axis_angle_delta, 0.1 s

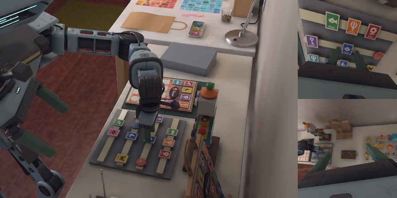R 610 -209 452, 54 36 -76, 50 -87 -5, 110. L 554 230 49, -1 0 -100, 29 -96 -1, 44. Base. Camera 1055 -569 951, -42 66 -62, 85 53 -1

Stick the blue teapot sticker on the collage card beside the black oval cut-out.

right position: 0.0 0.0 0.0
left position: 0.0 0.0 -1.2
